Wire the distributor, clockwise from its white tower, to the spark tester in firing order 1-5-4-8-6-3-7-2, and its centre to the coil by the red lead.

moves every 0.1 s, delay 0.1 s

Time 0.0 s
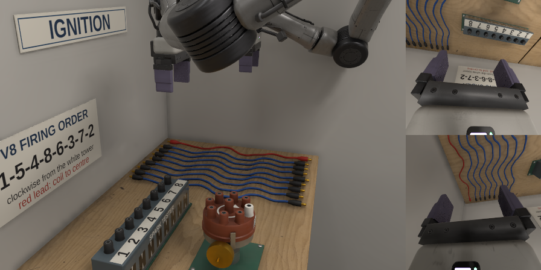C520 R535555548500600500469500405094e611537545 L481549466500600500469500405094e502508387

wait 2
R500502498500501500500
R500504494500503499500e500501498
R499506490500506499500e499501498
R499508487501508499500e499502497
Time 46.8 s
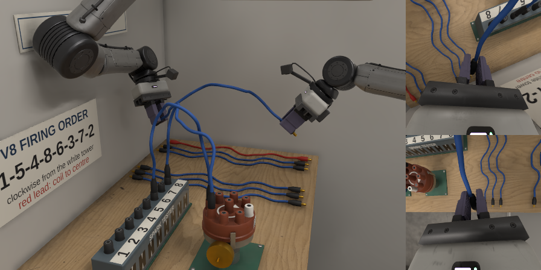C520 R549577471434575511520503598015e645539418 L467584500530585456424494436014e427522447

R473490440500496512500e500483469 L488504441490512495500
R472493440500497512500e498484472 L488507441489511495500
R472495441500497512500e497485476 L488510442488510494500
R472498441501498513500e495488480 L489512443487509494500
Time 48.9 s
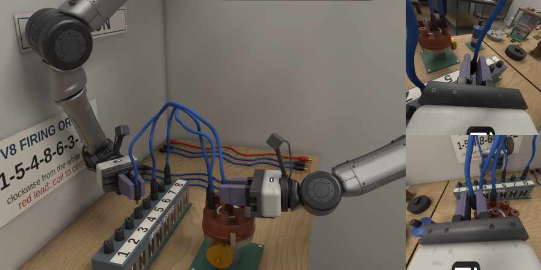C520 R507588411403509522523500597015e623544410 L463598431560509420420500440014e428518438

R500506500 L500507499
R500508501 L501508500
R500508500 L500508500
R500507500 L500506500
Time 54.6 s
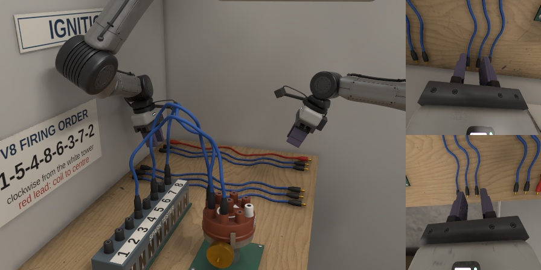C520 R563598502463592510525500597029e643547442 L461610530523597500464509407028e436534453

R521523552495504480500e479507547 L505503565502495512500
R520526552495503480500e476505548 L504508564501497514500
R518529547495503481500e474503546 L503513557500499514500
R514531536495503484500e474501539 L502519545499500512500
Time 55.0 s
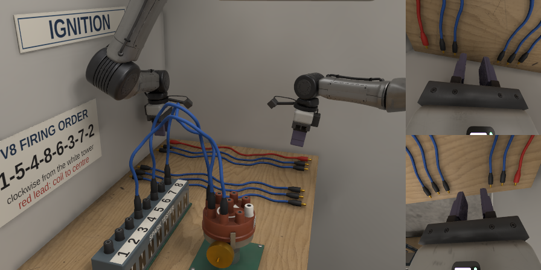C520 R572609525492600503530499596029e634551463 L464612559504600504468505405028e444544476

R509528524495502488500 L500521530499501510500
R505522512497501493500 L500519515499501506500
R502515504499501497500 L500513505500500503500
L500507500
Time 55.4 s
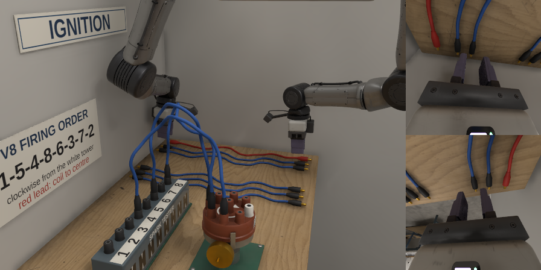C520 R576620534508600497532500595029e624551476 L464620570492600502467500405028e452547493

hold
hold
hold
hold
R501512500500499500500 L499510501
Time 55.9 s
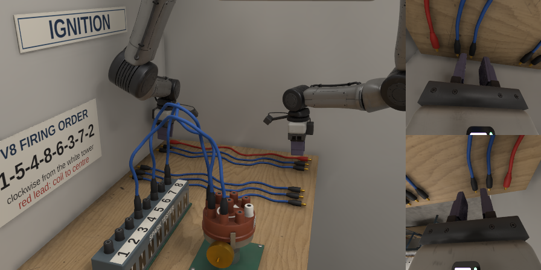C520 R576621534508600497533500595029e623551476 L464621570491600503468500405028e453547493

R501523500 L499521501
R501528500500498500500 L499528501
R501527500 L499528500
R500521501 L500521500
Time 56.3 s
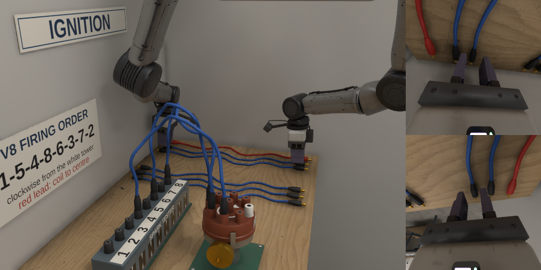C520 R577629534508600497531500595029e620551477 L463629571492600503468500405028e456548496

R500514501e494499506 L500514500
R500507500e499499504 L500506500
hold
L500500499
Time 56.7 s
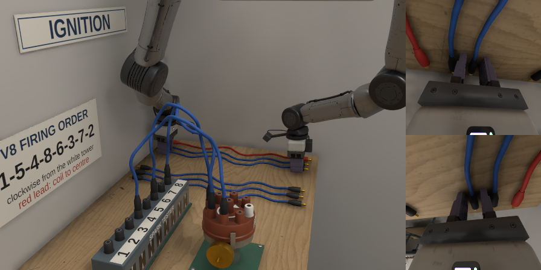C520 R577636534508600497530500595029e617551479 L463636571492600503468500405028e460548499

R500500499500500500472 L499500500500500500472
R500500500
L500500500
hold
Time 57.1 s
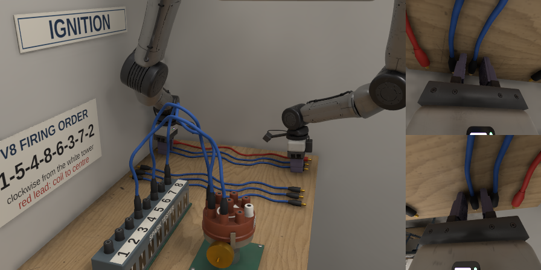C520 R577636534508600497530500595029e617551479 L463636571492600503468500405028e460549499

hold
hold
hold
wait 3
R499494500500500501500 L500494499499500499500
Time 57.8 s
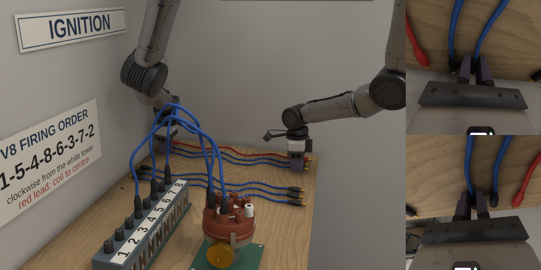C520 R577636534508600497530500595015e617551479 L463636571492600503468500405014e460549499

R499486499501500502500 L501486497499500498500
R498476496501499505500 L504475493499500495500
R495466492502498508500 L507466487498501492500
R492456487503497511500e529498480 L509458478496501488500
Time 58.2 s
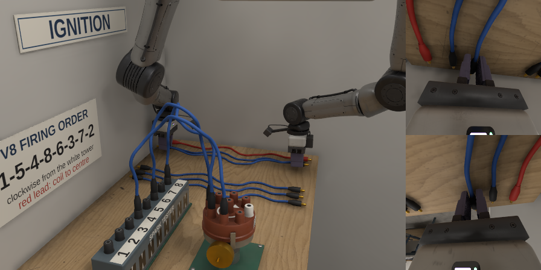C520 R576630533504600499530500595015e621551476 L464630569495600502468500405014e456548495

R489450481503496515500e532497477 L511452469494501484500
R487448476503495517500e531496473 L513452461493502482500e474489464
R486450472504495518500e528495472 L513454455493503482500
R483453468503494519500e525494472 L512458450492504481500
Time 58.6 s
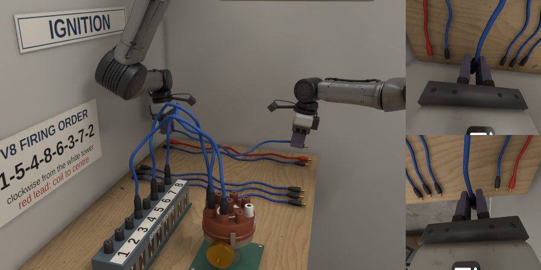C520 R572609526484599503524501597015e634550466 L469610556516599495466501406014e446545481

R482456465503493519500e521493472 L510461446491505482500
R480460462502492519500e518493472 L507467443490506483500
R478464459502491518500e515493474 L504472440489506484500
R476469457501491517500e511494475 L501478437488507486500
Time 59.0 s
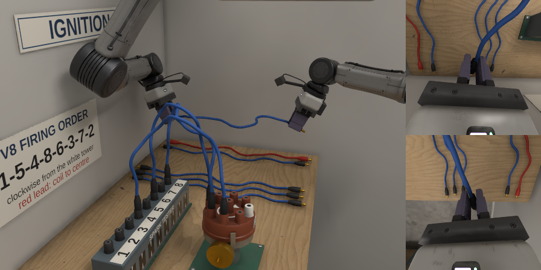C520 R564590511457590505514501599015e644547453 L473593534540590481459499409014e438538463

R475474455500491516500e507495476 L498484435488509488500
R473478453499491515500e504496477 L494489434488510490500
R473482452499490514500e502497478 L491494434489510491500
R473486453499490514500e499498480 L489499434489510492500
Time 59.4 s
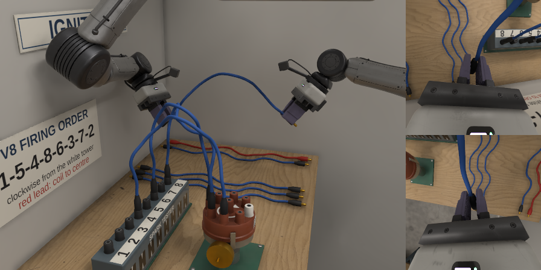C520 R554578492437578498500502600015e647545443 L472585506551576461447492415014e433528447

R473488454499490513500e497499482 L487502435489511493500
R473491454498491512500e495499483 L484505436490511493500
R473493454498491512500 L482508438491511493500
R472495455497491512500 L481510438491511492500
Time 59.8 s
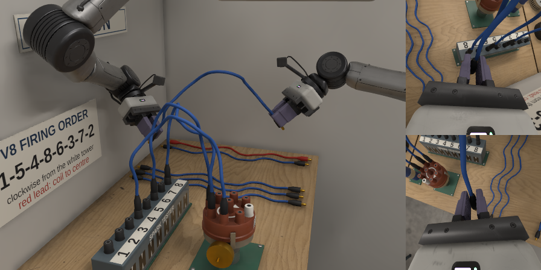C520 R542573471424564487485502599015e646544434 L466586477551563442433486427014e429517434

R472497456497491512500 L480512439491511492500
R472500456497491513500 L479513441492511492500
R472504456497492514500 L479514441493510491500e499492494
R470511458496493515500 L481514442492509489500e502498496
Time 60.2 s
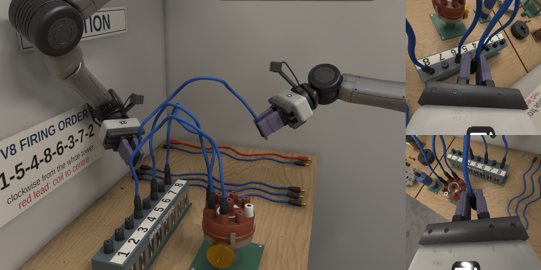C520 R529571451416548474471502596015e642545429 L457591450547548426421487441014e427509430

R469517461494493517500 L485513445492507487500
R472523471494496517500 L494510459492503487500
R477527481495499515500 L505506473492498488500
R480526488496500512500 L515504484491493489500
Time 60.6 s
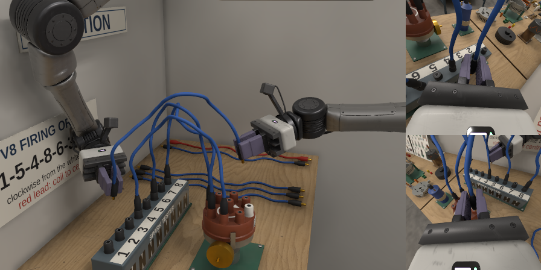C520 R516578435410524463462501593015e634548430 L451596427548529417414496449014e428510429

R481521491497500509500 L519504489490490490500e506516509
R484513493498500505500 L517503492492491493500e501511510
R488507495499500502500 L511502495495493497500e501506505
R494503498 L507501497498496499500e502503500
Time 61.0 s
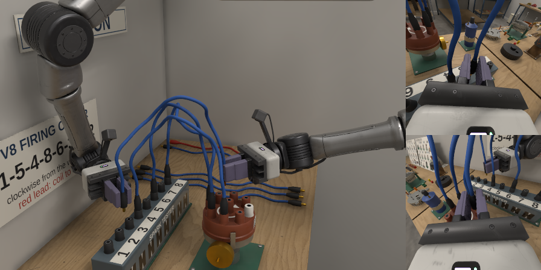C520 R508587430408509462462500593015e624551430 L458598421560511421420500440014e431516431

Le501501499
hold
hold
L500500500
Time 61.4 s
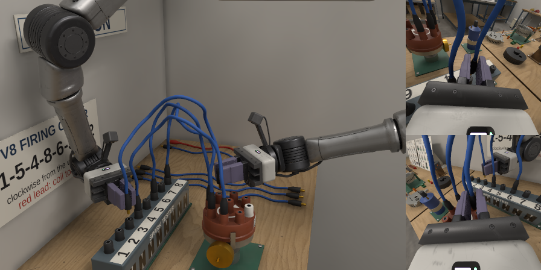C520 R506588430408509462462500593015e622552429 L460598420563509423423500437014e431516431

hold
hold
R499504500 L500504500
R498507500 L501507500
R499508500 L501508500
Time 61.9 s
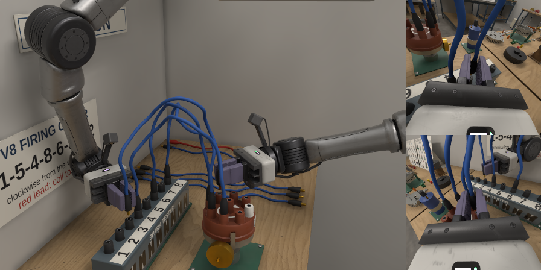C520 R506589430408509462462500593015e621552429 L460599420563509423423500437014e432517432

R500508500 L500508500
R500506500 L500507500
R500505500 L500505500
R500503500
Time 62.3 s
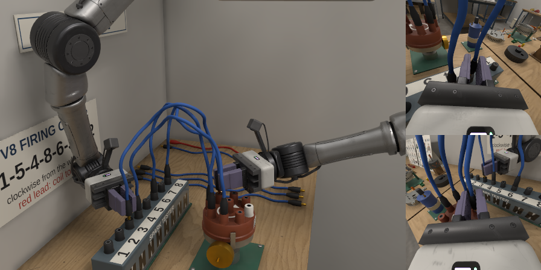C520 R506592430408509462462500592015e620552429 L460602420563508423423500437014e433520433

hold
hold
hold
R500504500 L501504499
R501507500 L501507500501500501500
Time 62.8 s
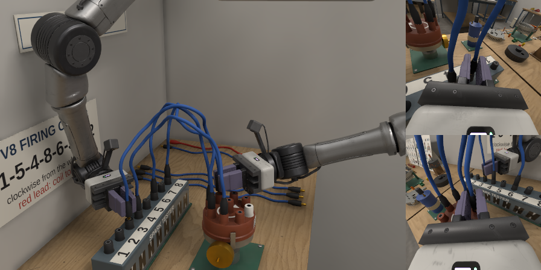C520 R506592430408509462462500592015e619552429 L460603421563509423423500437014e433520433

R503509500501501499500 L501508500
R504512501502501497500 L501508501502500502500
R505513501502500496500 L501508501
R506512501 L500507502502500502500
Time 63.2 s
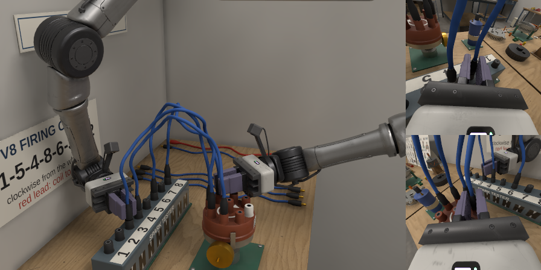C520 R506595430408509463463500593015e618552429 L460605421563509423423500437014e434522434

hold
R506511501
R503507501501500497500 L500504501501500501500
R501502500500500499500 L500502500500500500500
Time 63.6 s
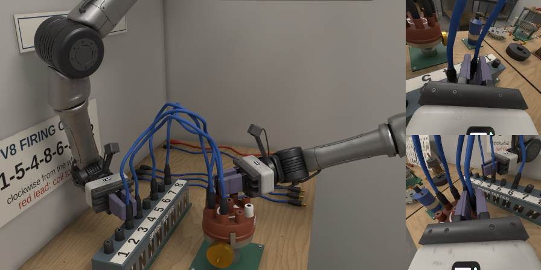C520 R506595430408508463463499593015e618552429 L460605421563510423423500436014e435522434

R500501500 L500501500
L500501500500500500500
hold
hold
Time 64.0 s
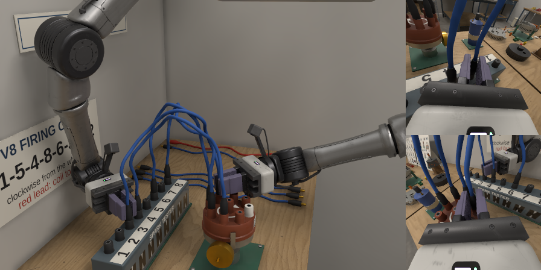C520 R506595430408508463463500593015e618552428 L460605421563509423423500436014e434522434

hold
hold
L500500500
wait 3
R500501500500500500510 L500500500500500500510
R500501500500500500508 L500501500500500500507
hold
hold
